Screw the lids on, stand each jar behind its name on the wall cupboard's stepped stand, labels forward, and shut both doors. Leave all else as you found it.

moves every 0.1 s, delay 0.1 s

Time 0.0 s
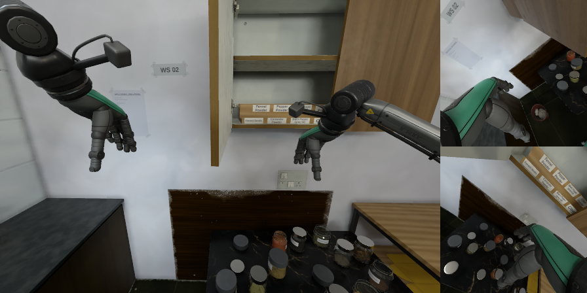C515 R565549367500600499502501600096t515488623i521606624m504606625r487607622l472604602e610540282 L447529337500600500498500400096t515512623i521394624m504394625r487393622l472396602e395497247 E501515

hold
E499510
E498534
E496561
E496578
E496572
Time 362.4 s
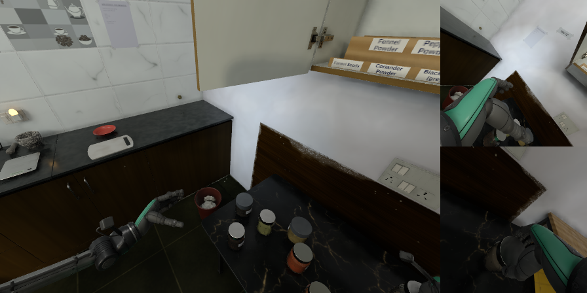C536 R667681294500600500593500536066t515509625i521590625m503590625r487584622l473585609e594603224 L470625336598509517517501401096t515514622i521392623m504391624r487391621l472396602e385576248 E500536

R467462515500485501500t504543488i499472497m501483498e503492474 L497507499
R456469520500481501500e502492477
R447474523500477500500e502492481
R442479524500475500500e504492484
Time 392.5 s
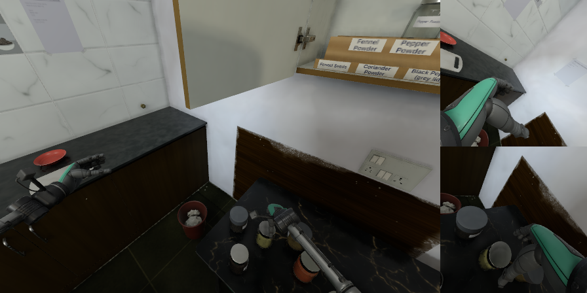C536 R557678354500600500519500598096t515490623i521604625m504604626r487605622l472603603e579607251 L395607372576515563564500423091t515507624i521400625m504400625r488399622l472402606e382573244 E500536

R500504506
R501503503
hold
hold
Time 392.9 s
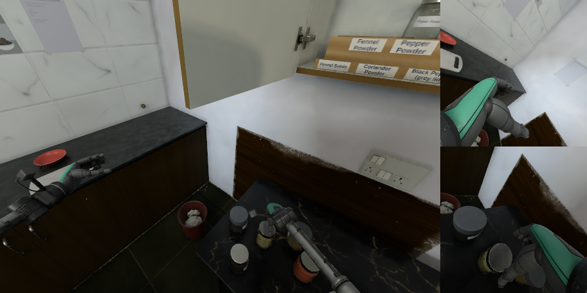C536 R557680356500600500520500598096t515490623i521604625m504604626r487605622l472603603e577607254 L395607372576515563564500423091t515507624i521400625m504400625r488399622l472402606e382573244 E500536

hold
R499504500
R499511501
R499519501
R500525501
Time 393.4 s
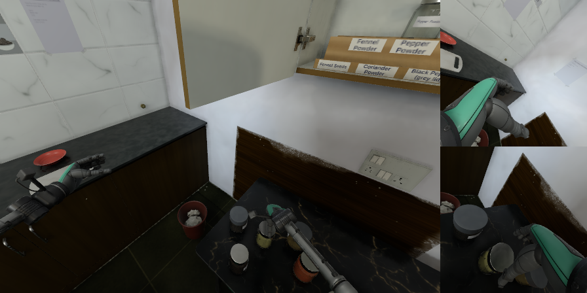C536 R557683356500600500520500598096t515490623i521604625m504604626r487605622l472603603e576607255 L395607372576515563564500423091t515507624i521400625m504400625r488399622l472402606e382573244 E500536

R500527500
R500524500
R500516500
R500509500
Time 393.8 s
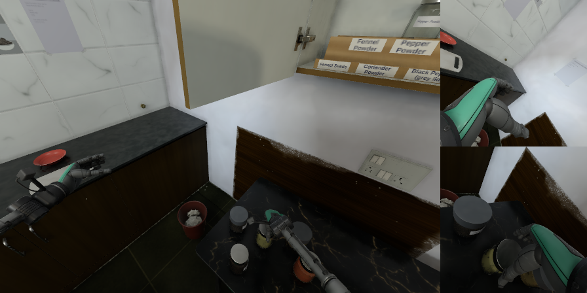C536 R556693356500600500520500598096t515490623i521604625m504604626r487605622l472603603e572607258 L395607372576515563564500423091t515507624i521400625m504400625r488399622l472402606e382573244 E500536

R500503500
hold
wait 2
Rt500507501i500493500m500495499r500496500l500496502
Rt500513501i500487500m500490499r500490500l501492504
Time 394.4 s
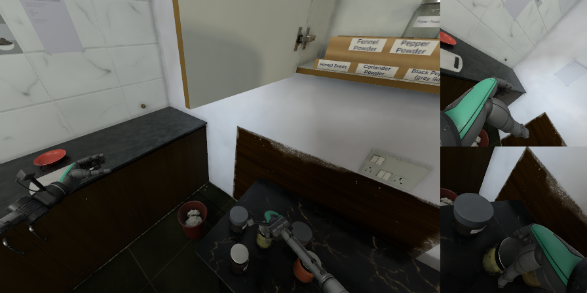C536 R556694356500600500520500598096t515490623i521604625m504604626r487605622l472603603e571607259 L395607372576515563564500423091t515507624i521400625m504400625r488399622l472402606e382573244 E500536

Ri500488500m500488500r500489500l500494503
Rt501497501i500488500m500487501r500490499
Ri500498500m500488500r500489500l500494502
Rt500494498i500499500m500497500r500492500l501491503
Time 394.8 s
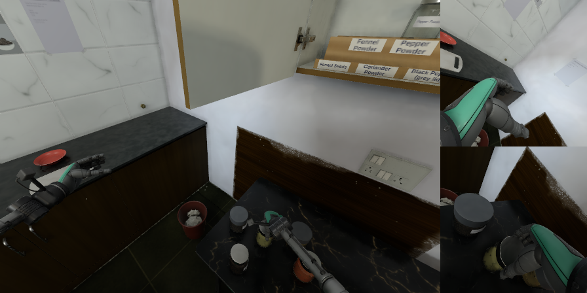C536 R556694356500600500520500598075t515500626i521590625m504590625r487592622l472596606e571607259 L395607372576515563564500423091t515507624i521400625m504400625r488399622l472402606e382573244 E500536

Rt500517502i499492500m500500499l500492502
Rt501537501i499482499m500495499
Rt502547497i499476498m500490499
Rt502541496i499476497
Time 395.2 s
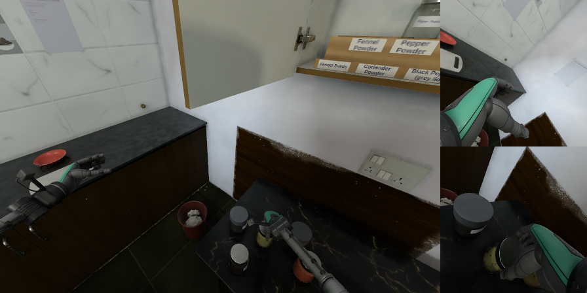C536 R556694356500600500520500598068t515503626i521587625m504587625r487585622l472587609e571607259 L395607372576515563564500423091t515507624i521400625m504400625r488399622l472402606e382573244 E500536

Rt502540494i499472496m501486498r500497500l500497500
Ri499471496
Rr500498500
Rt502538494
hold
R500496500 L504501499500501500500t500505499i501494499m500494500r500494500l500493497
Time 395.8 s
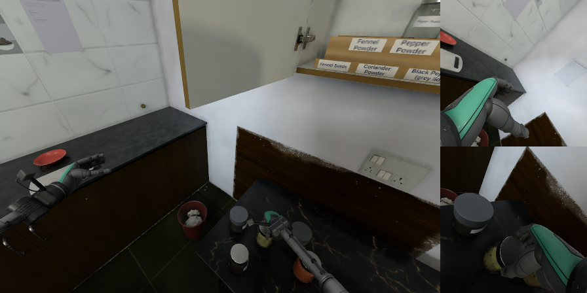C536 R556694356500600500520500598066t515506626i521588626m504587625r487582622l472583609e571607259 L395607372576515563564500423091t515507624i521400625m504400625r488399622l472402606e382573244 E500536

R500491500 L510503497500503500500t500507498i501492498m500492499r500492499
R500481500 L520506495501507499500i500494498l500495497
R501470500 L531509492502510499500l500496498
R500459500 L542512489502513498500
